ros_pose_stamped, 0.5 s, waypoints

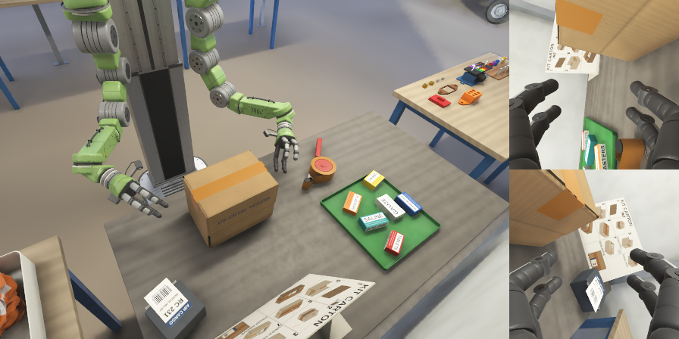R 628 -239 195, 83 50 -24, 41 -26 88, 86, tips 18 -51 146, 18 51 146, -18 51 146, -18 -51 147. L 622 255 133, 82 -53 -22, -31 -7 -95, 85, tips 18 50 147, 18 -51 147, -18 -51 146, -18 50 146. Base. Camera 1169 -294 910, -54 40 -73, 53 84 7
right_pose: {position: {x: 0.6284, y: -0.2389, z: 0.1949}, orientation: {x: 0.529, y: 0.583, z: 0.590, w: 0.178}}
right_gripper: {position: 0.0855}
right_thumb: {thumb_x: 0.0182, thumb_y: -0.0507, thumb_z: 0.1464}
right_index: {index_x: 0.0184, index_y: 0.0508, index_z: 0.1464}
right_middle: {middle_x: -0.0184, middle_y: 0.0506, middle_z: 0.1464}
right_ring: {ring_x: -0.0184, ring_y: -0.0507, ring_z: 0.1465}
left_pose: {position: {x: 0.6220, y: 0.2554, z: 0.1332}, orientation: {x: -0.449, y: 0.641, z: -0.578, w: 0.232}}
left_gripper: {position: 0.0851}
left_thumb: {thumb_x: 0.0185, thumb_y: 0.0505, thumb_z: 0.1468}
left_index: {index_x: 0.0184, index_y: -0.0506, index_z: 0.1467}
left_middle: {middle_x: -0.0184, middle_y: -0.0508, middle_z: 0.1464}
left_ring: {ring_x: -0.0184, ring_y: 0.0504, ring_z: 0.1463}
base: {forward: 0.0000, left: 0.0000, turn_left: 0.000}

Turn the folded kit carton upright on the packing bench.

right_pose: {position: {x: 0.6357, y: -0.1856, z: 0.1388}, orientation: {x: 0.393, y: 0.645, z: 0.587, w: 0.293}}
right_thumb: {thumb_x: 0.0182, thumb_y: -0.0513, thumb_z: 0.1463}
right_index: {index_x: 0.0184, index_y: 0.0508, index_z: 0.1462}
right_middle: {middle_x: -0.0184, middle_y: 0.0508, middle_z: 0.1464}
right_ring: {ring_x: -0.0184, ring_y: -0.0510, ring_z: 0.1462}
left_pose: {position: {x: 0.6305, y: 0.2005, z: 0.1385}, orientation: {x: -0.402, y: 0.638, z: -0.583, w: 0.303}}
left_gripper: {position: 0.0855}
left_thumb: {thumb_x: 0.0185, thumb_y: 0.0506, thumb_z: 0.1468}
left_index: {index_x: 0.0184, index_y: -0.0509, index_z: 0.1466}
left_middle: {middle_x: -0.0184, middle_y: -0.0511, middle_z: 0.1463}
left_ring: {ring_x: -0.0184, ring_y: 0.0507, ring_z: 0.1463}
base: {forward: 0.0002, left: 0.0001, turn_left: 0.000}
